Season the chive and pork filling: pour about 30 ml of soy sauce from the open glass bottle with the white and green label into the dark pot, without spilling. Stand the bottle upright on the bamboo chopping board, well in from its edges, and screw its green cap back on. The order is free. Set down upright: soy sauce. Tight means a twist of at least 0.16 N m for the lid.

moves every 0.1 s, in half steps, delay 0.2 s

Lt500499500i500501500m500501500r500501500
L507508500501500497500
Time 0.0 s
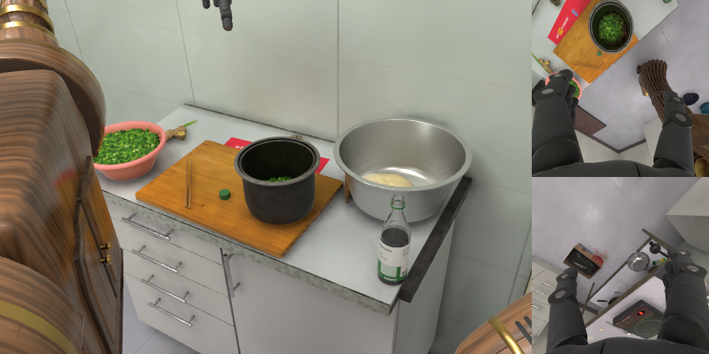C536 R588658335500600500479500598126t500425645i523574647m500574647r477574647e509628318 L471579509500600500521500402126t500576645i523426647m500426647r477426647e389543497

L519520500498502494500
L534538497498504489500t500497501i500501500m500501500r500501500
L547554496499504484500t500499500
L556562495499504479500t500498501
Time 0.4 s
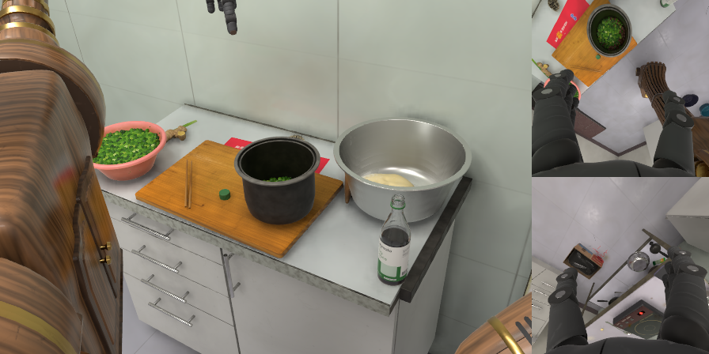C536 R588658335500600500479500598126t500425645i523574647m500574647r477574647e509628318 L476584509505600499520498402126t500574645i523427647m500427647r477427647e390546499

L562568493498504478500t500495502i500503501m500503501r500503501
L564570492498504478500t500498500i500501500m500501500r500501500
R499498498 L565572490498506478500t500493502i500504501m500504501r500504501
L563572488497506476500t500500499i500499500m500499500r500499500
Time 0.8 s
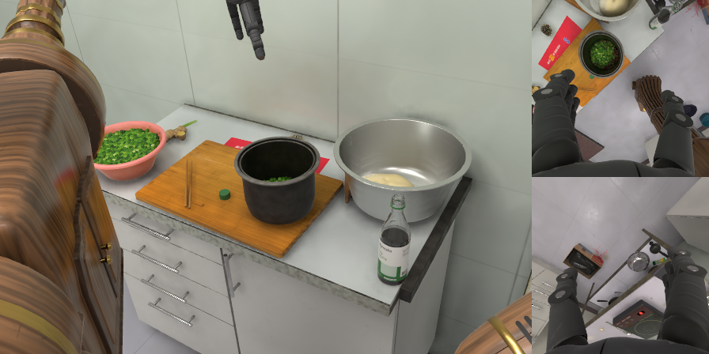C536 R588658336500600500479500598126t500425645i523574647m500574647r477574647e509628318 L490599507520598497516494401124t500571646i523429647m500429647r477429647e394558504

L562572489498506475500t500494502i500504501m500504501r500504501
L562574489497504473500t500501498i500503499m500503499r500503499
L562576489497504473500t500499498e509564506
L558576487499504472500i500502499m500502499r500502499e508534502
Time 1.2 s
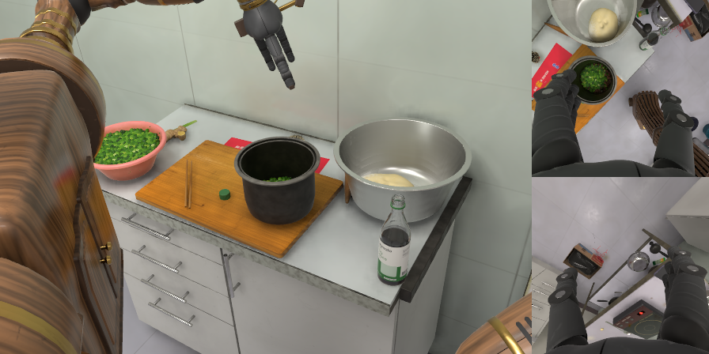C536 R588658335500600500479500598126t500425645i523574647m500574647r477574647e509628318 L504616505537593494510489401116t500567647i523433648m500433648r477433648e397574507

Re503504501 L552576485499504472500t500499500e504560500
L550576482498506471500t500499500i500503500m500503500r500503500
L549580480499504469500t500496501
L545586481498504468500t500489502i500506501m500506501r500506501
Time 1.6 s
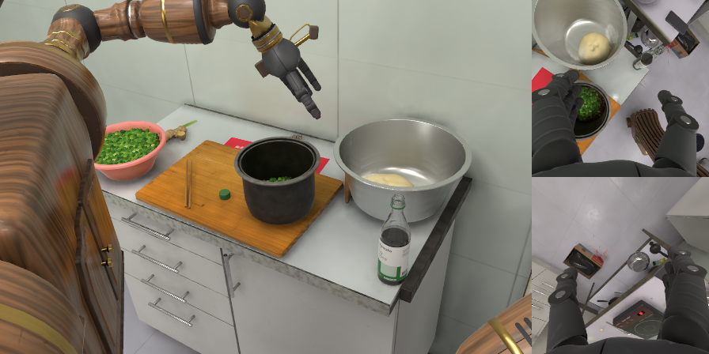C536 R588658335500600500479500598126t500425645i523574647m500574647r477574647e509628318 L516633501555583490503486401114t500567645i523435647m500435647r477435647e398588507

L542586476499504465500t500497500i500499500m500499500r500499500
L536586470501502464500t500496501i500503501m500503501r500503501
L528584466502500466500t500502498i500502499m500502499r500502499
L523580462502498466500t500499498
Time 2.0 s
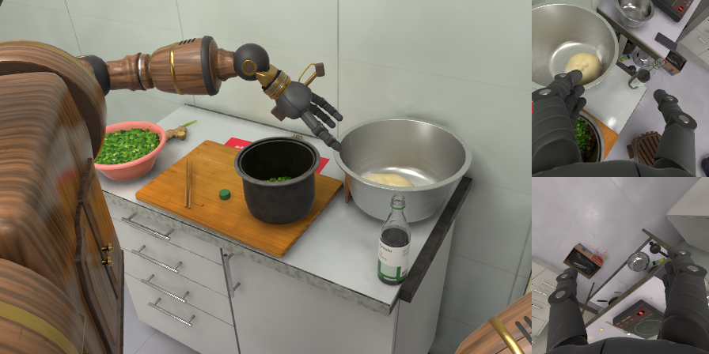C536 R588658336500600500479500598126t500425645i523574647m500574647r477574647e509628318 L526652496574566488497485401105t500561646i523438647m500438647r477438647e397614501

L518578458503496465500t500500499i500499500m500499500r500499500
L514576455505492466500t500494501i500503501m500503501r500503501
L509572451506490468500t500499500i500502500m500502500r500502500
L504566447506488468500t500498500i500502500m500502500r500502500
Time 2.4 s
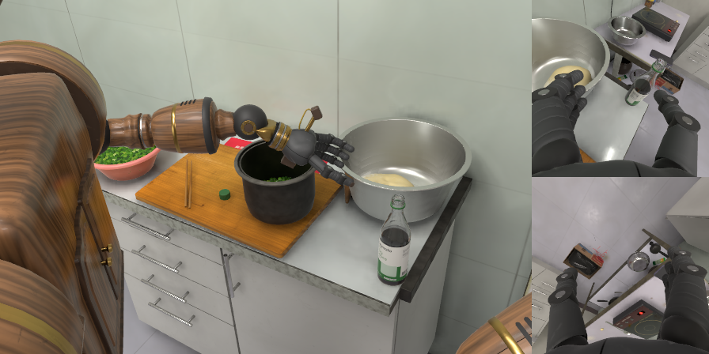C536 R588658335500600500479500598126t500425645i523574647m500574647r477574647e509628318 L531669487589545491496488401102t500560645i523440647m500440647r477440647e394639484

L499562443507484470500t500493500i500504500m500504500r500504500
L497558440509480473500t500499500i500500499m500500499r500500499
L495552439510478475500t500503499
L494540447507480481500i500498500m500498500r500498500
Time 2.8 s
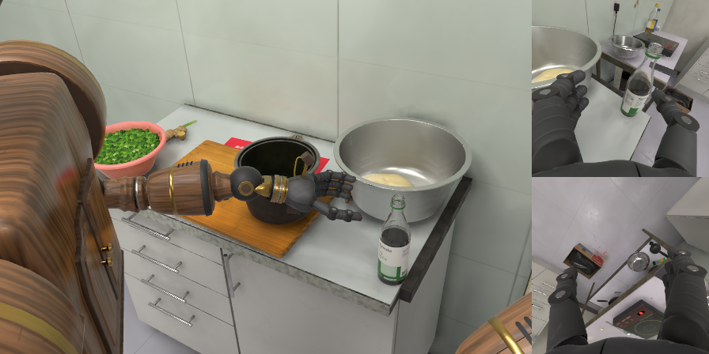C536 R588658335500600500479500598126t500425645i523574647m500574647r477574647e509628318 L532683475597523505506494400094t500556646i523444647m500444647r477444647e391659458

L494524461504484488500
L495514470504488491500t500501500i500499500
L496512474503488493500
L495512477504488495500
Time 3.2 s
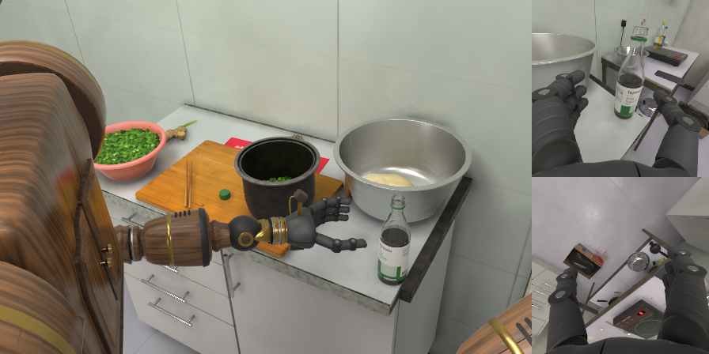C536 R588658335500600500479500598126t500425645i523574647m500574647r477574647e509628318 L530689465598511517518497402100t500560645i523442647m500442647r477442647e391666439

L494512473504486495500
L493514459505482492500
L491516453505480490500
L494512461505486492500
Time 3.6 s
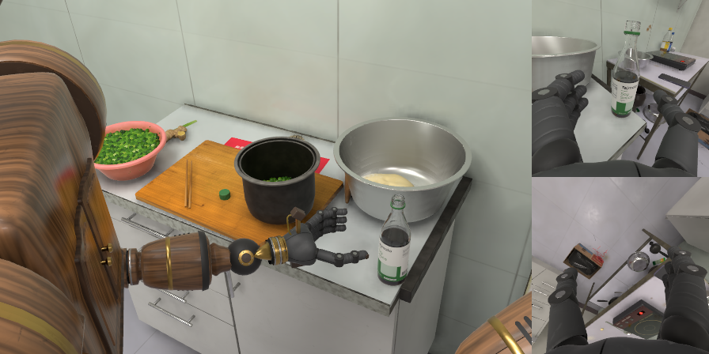C536 R588658335500600500479500598126t500425645i523574647m500574647r477574647e509628318 L529693459596505529529499404100t500560645i523442647m500442647r477442647e392669425

L496506474502492496500
L498502489501496497500
hold
hold
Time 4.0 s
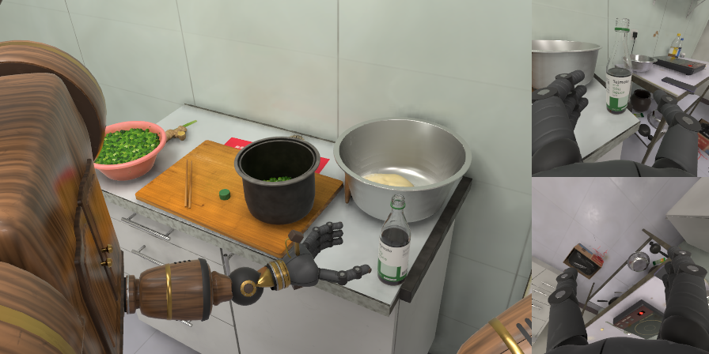C536 R588658335500600500479500598126t500425645i523574647m500574647r477574647e509628318 L528694453593500536536500407100t500560645i523442647m500442647r477442647e394669414

hold
L513504506
L529510512
L546516520
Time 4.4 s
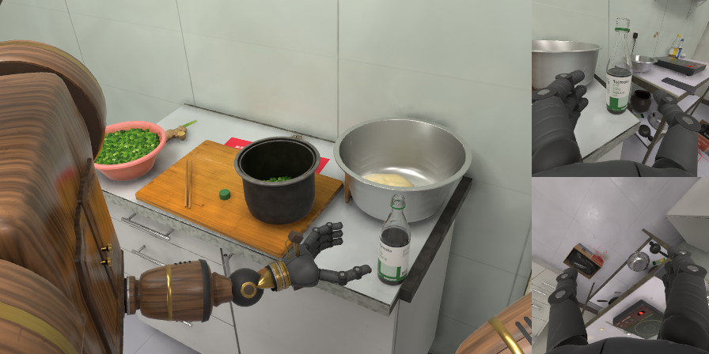C536 R588658335500600500479500598126t500425645i523574647m500574647r477574647e509628318 L529695453593500536536500407100t500560645i523442647m500442647r477442647e395670415

L559520526t500499500m500499500r500499500
L566520529t500495500i500502500m500501500r500501500
L566518529t500496500i500504500m500503500r500503500
L558512524t500496500i500505500m500504500r500504500
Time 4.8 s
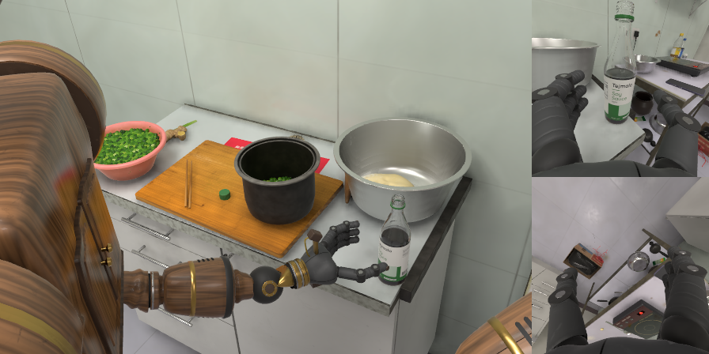C536 R588658335500600500479500598126t500425645i523574647m500574647r477574647e509628318 L542699459593499536536500407099t500559645i523442646m500442647r477442647e408671420

L550506518i500505500m500504500r500504500
L537502514t500498500i500504500m500504500r500504500e545488511
L525500510t500498500m500504500r500504500
L510500505t500498500
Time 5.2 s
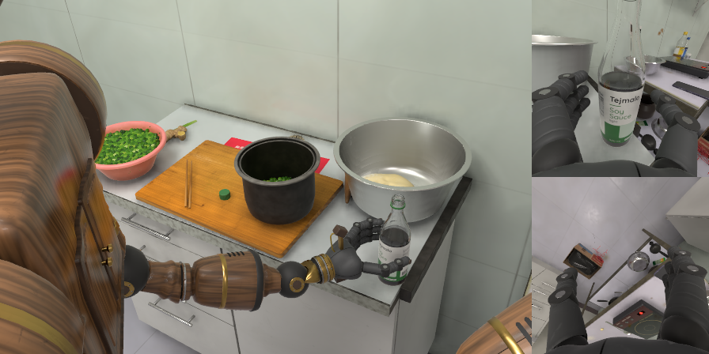C536 R588658335500600500479500598126t500425645i523574647m500574647r477574647e509628318 L553701463593499536536500407091t500555645i523448646m500446647r477446647e421669424

L501500502t500497500i500503500
L500498500t500498500i500504500m500503500r500503500
Lt500496500i500506500m500505500r500505500
Lt500496500i500506500
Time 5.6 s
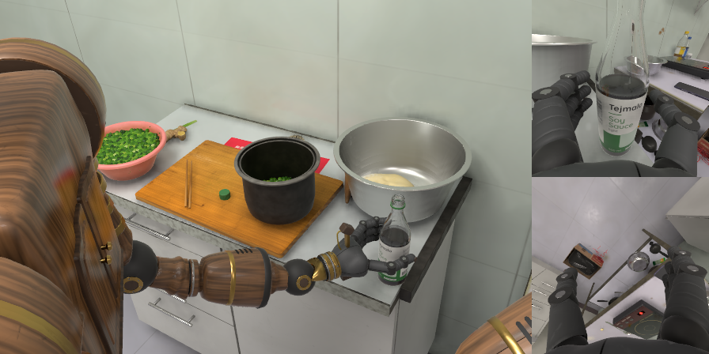C536 R588658335500600500479500598126t500425645i523574647m500574647r477574647e509628318 L555701464593500536536500407086t500553645i523451646m500449647r477449647e423669425

Lt500496500i500505500m500505500r500505500
Lt500497500i500505500m500505500r500505500
Lt500497500i500505500m500505500r500505500
Lt500496500i500505500m500505500r500505500
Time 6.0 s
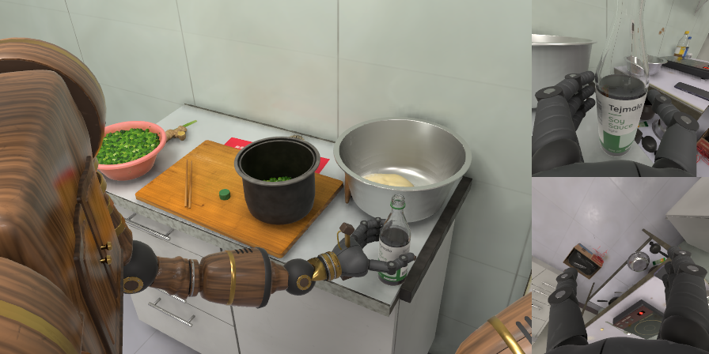C536 R588658335500600500479500598126t500425645i523574647m500574647r477574647e509628318 L555701464593500536536500407077t500550645i523457646m500455647r477455647e423669425

Lt500496500i500505500m500505500r500505500
Lt500496500i500505500m500505500r500505500
Lt500495500i500505500m500505500r500505500
Lt500495500i500500501m500505500r500505500
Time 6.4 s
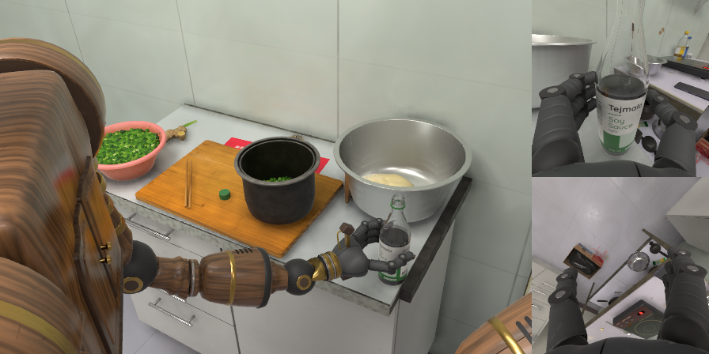C536 R588658335500600500479500598126t500425645i523574647m500574647r477574647e509628318 L555701464593500536536500407067t500546645i523462646m500461647r477461647e423669425

Lt500495500i500499500m500505500r500505500
Lt500495500i500499500m500500499r500500499
Lt500495500m500499500r500499500
Li500503500m500503500r500503500
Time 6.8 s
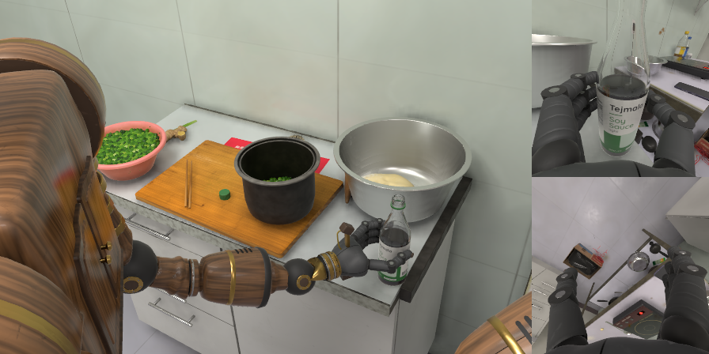C536 R588658335500600500479500598126t500425645i523574647m500574647r477574647e509628318 L555701464593500536536500407060t500541645i523462647m500463647r477463647e423669425

Lt500488498i500508499m500510499r500509499
Lt500479495i500512498m500515497r500515497
Lt500477494i500513498m500515497r500515497
Lt500476494i500513498m500516497r500516497
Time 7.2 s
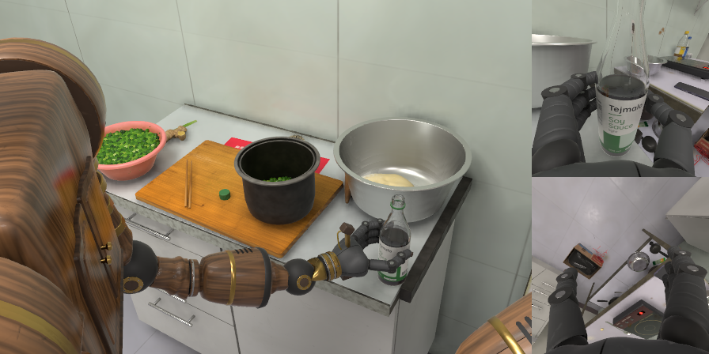C536 R588658335500600500479500598126t500425645i523574647m500574647r477574647e509628318 L555701464593500536536500407056t500538645i523464646m500464647r477464646e423668425

hold
hold
L497488499493498497500
L497474499487498494500
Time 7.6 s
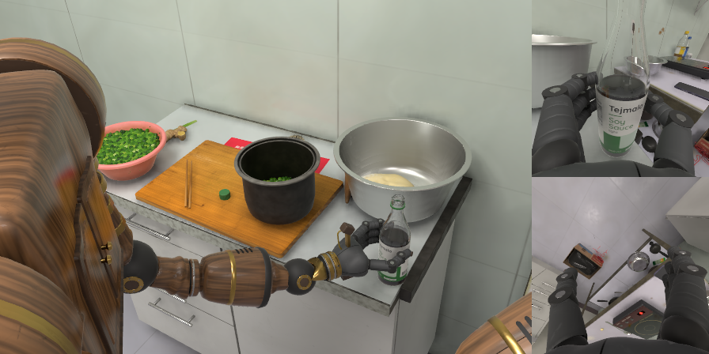C536 R588658335500600500479500598126t500425645i523574647m500574647r477574647e509628318 L555701464593500536536500407055t500538645i523465646m500465646r477465646e423668425

L493454504479500490500
L486442511474498486500
L474442519472496482500
L466450524471496481500
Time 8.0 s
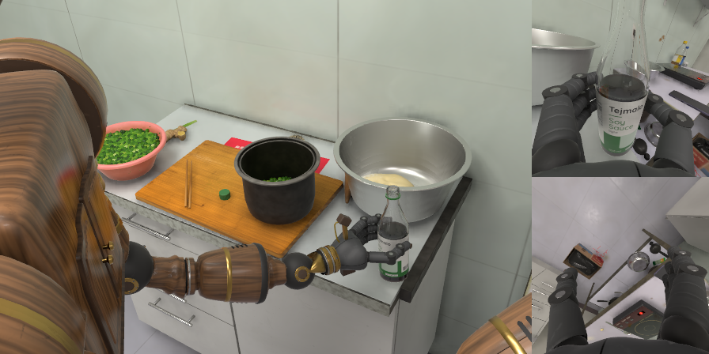C536 R588658335500600500479500598126t500425645i523574647m500574647r477574647e509628318 L553694465593499537537483408055t500538645i523465646m500465646r477465646e419669425

L460460526469496482500
L460468526470494483500
L460472526470494483500
L460472526469494482500
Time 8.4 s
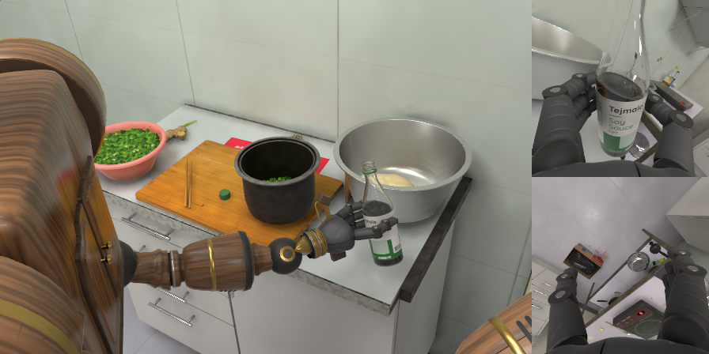C536 R588658336500600500479500598126t500425645i523574647m500574647r477574647e509628318 L545685471591496541536458417055t500538645i523465646m500465646r477465646e410669428

L458474527469494482500
L458474527469494482500
L460474526469494484500
L460474526469494484500
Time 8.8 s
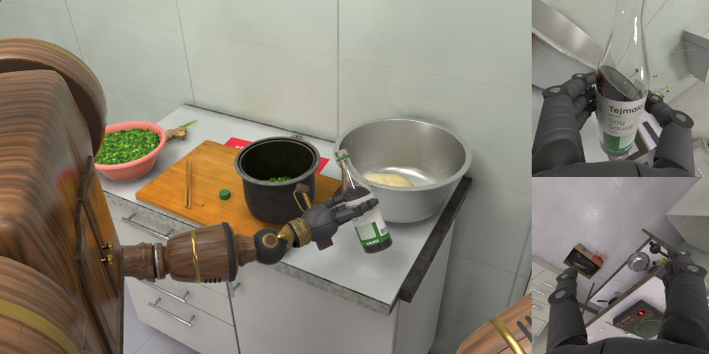C536 R588658335500600500479500598126t500425645i523574647m500574647r477574647e509628318 L536680478589495546532435431055t500538644i523465646m500465646r477465646e402668432

L458474524470492483500
L460472526469492482500
L460472526468494483500
L460472526469494484500
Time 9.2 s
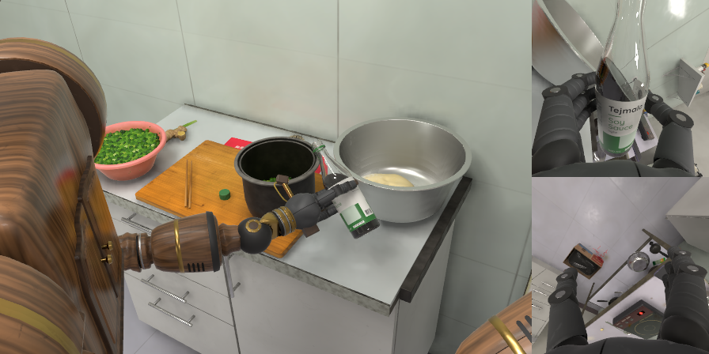C536 R588658335500600500479500598126t500425645i523574647m500574647r477574647e509628318 L527675484585496552526417451055t500538644i523465646m500465646r477464646e394666437

L461474525473494487500
L466478524475494487500
L476482518480496491500
L485486510487498494500
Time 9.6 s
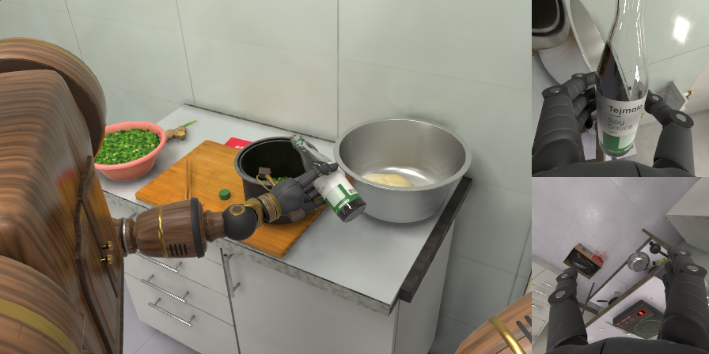C536 R588658336500600500479500598126t500425645i523574647m500574647r477574647e509628318 L519670490583499556518406471055t500537644i523464646m500465646r477464646e386662445

L492492503
hold
hold
hold
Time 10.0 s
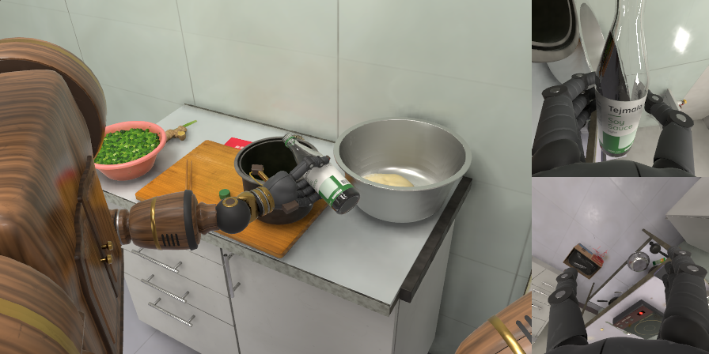C536 R588658336500600500479500598126t500425645i523574647m500574647r477574647e509628318 L517669491582500557516404477055t500537644i523464646m500464646r477464646e384661448

hold
L496494498497500499500
hold
L497494499
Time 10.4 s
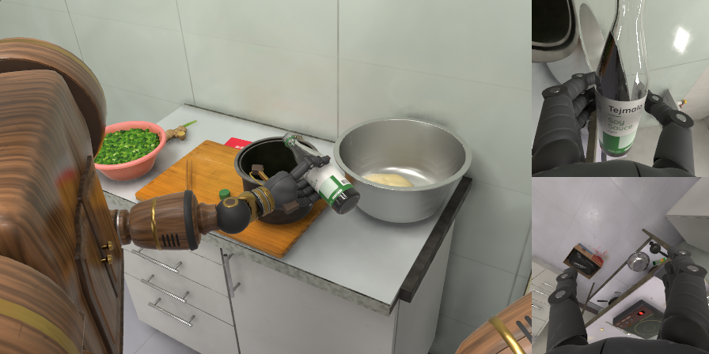C536 R588658336500600500479500598126t500425645i523574647m500574647r477574647e509628318 L517669491582500557516404477055t500537644i523464646m500464646r477464646e384661448

hold
hold
hold
hold
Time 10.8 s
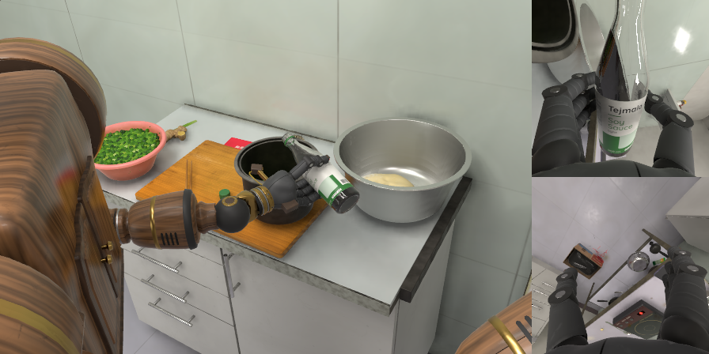C536 R588658336500600500479500598126t500425645i523574647m500574647r477574647e509628318 L517669491582500557516404477055t500537644i523464646m500464646r477464646e384661448

hold
hold
hold
hold
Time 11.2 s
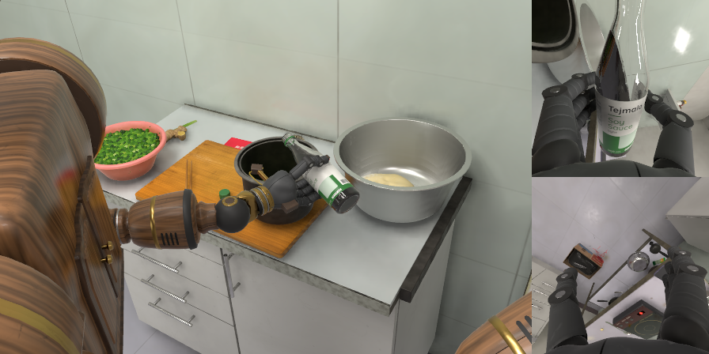C536 R588658336500600500479500598126t500425645i523574647m500574647r477574647e509628318 L517669491582500557516404477055t500537644i523464646m500464646r477464646e384661448

hold
L499496498491500494500
L499496498485500488500
L499496498482500487500
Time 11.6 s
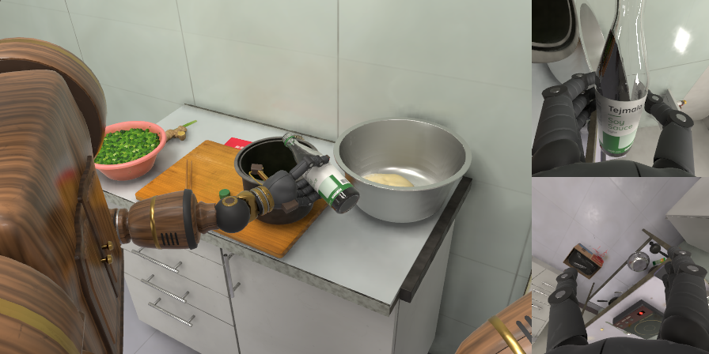C536 R588658336500600500479500598126t500425645i523574647m500574647r477574647e509628318 L517669491582500557515403480055t500537644i523464646m500464646r477464646e384661448

L497496499482500487500
L497494499485500488500
L497496499488500493500
L499496498492500495500
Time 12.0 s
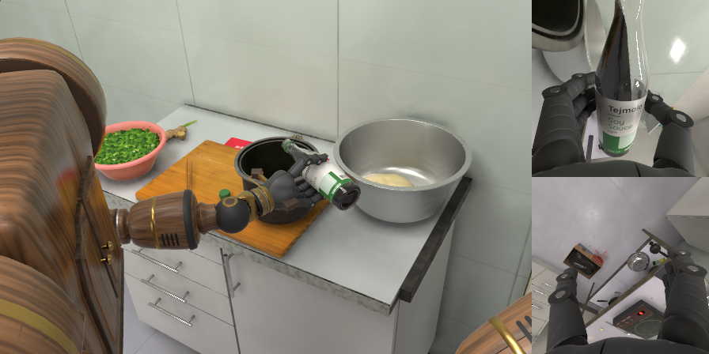C536 R588658336500600500479500598126t500425645i523574647m500574647r477574647e509628318 L517669492582500557505401491055t500537644i523464646m500464646r477464646e384661448

hold
hold
hold
hold
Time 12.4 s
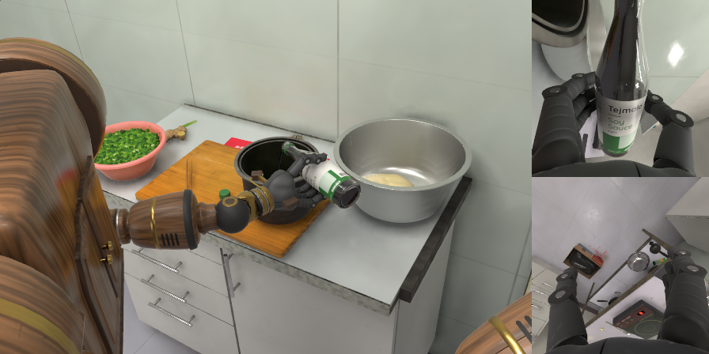C536 R588658336500600500479500598126t500425645i523574647m500574647r477574647e509628318 L517669492582500557504400495055t500537644i523464646m500464646r477464646e384661448

hold
L498496497504500502500
L498496497510500508500
L497496499519500514500
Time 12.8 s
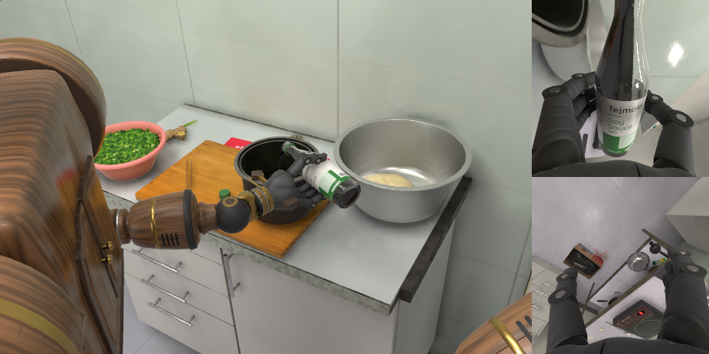C536 R588658336500600500479500598126t500425645i523574647m500574647r477574647e509628318 L517669491582500557505400493055t500537644i523464646m500464646r477464646e384661448

L497496499526500519500
L499496498529500519500
L497490502528498518500
L487458518525490517500
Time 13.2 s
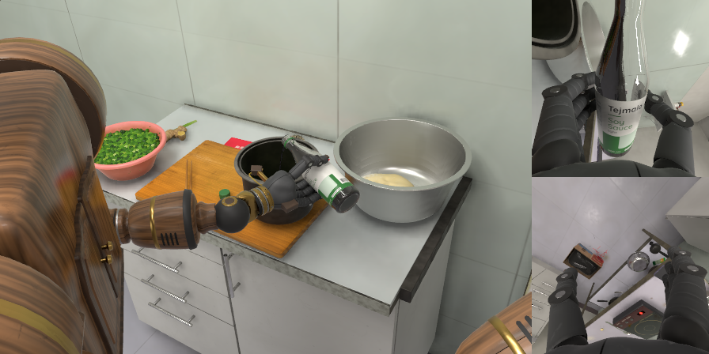C536 R588658336500600500479500598126t500425645i523574647m500574647r477574647e509628318 L517669491582500557518405475055t500537644i523464646m500464646r477464646e384661448

L475428535521482515500
R497498499 L467430552518478517500
L464448566517478520500
L464460578517478520500
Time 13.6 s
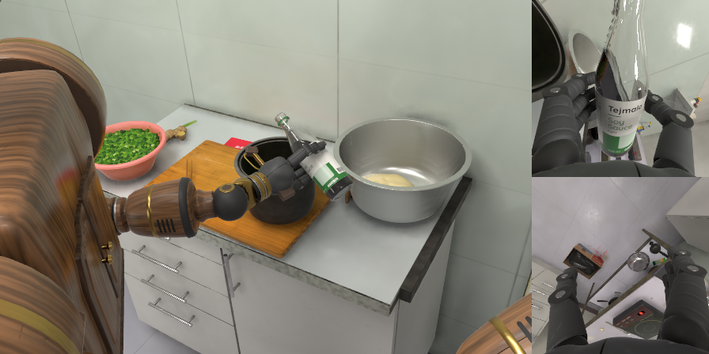C536 R588658335500600500479500598126t500425645i523574647m500574647r477574647e509628318 L512658499575500566534414462055t500537644i523464646m500464646r477464646e382656458

L464470585517478523500
L464476589517478523500
L463478590517478523500
L460478590517478523500
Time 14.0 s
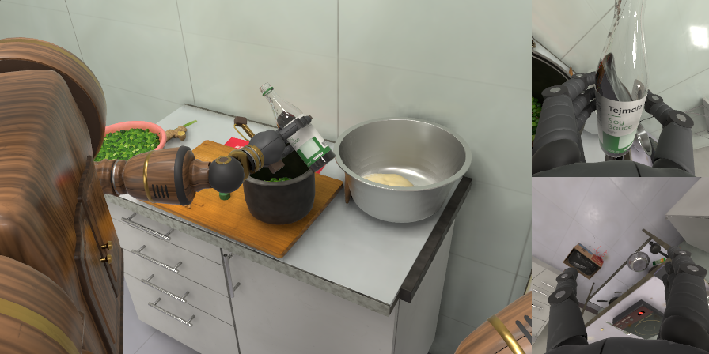C536 R588658336500600500479500598126t500425645i523574647m500574647r477574647e509628318 L504651518563503577555428458055t500537644i523464646m500464646r477464646e381642476

L458480591516478521500
L458484591516478521500
L456484590517478523500
L453490590517478523500
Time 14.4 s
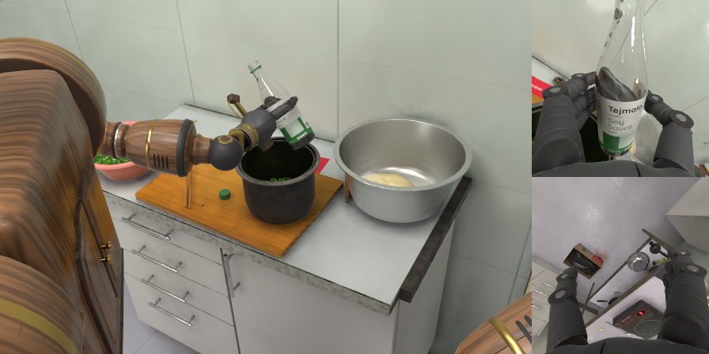C536 R588658336500600500479500598126t500425645i523574647m500574647r477574647e509628318 L495648539550502587572444459055t500537644i523464646m500464646r477464646e383627490

L448496586514478522500
L442508580512478523500
L440522574513480525500
L437538564511482524500
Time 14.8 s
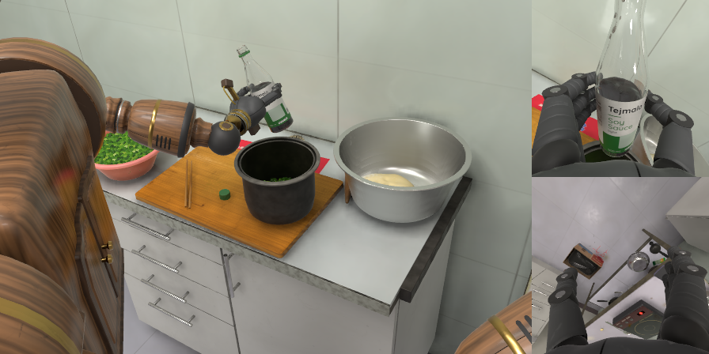C536 R588658336500600500479500598126t500425645i523574647m500574647r477574647e509628318 L484649558535499594587463467055t500537644i523464646m500464646r477464646e384617496

L435548554507484522500
L433558543504486521500
L434562538502486518500
L433564533502486515500
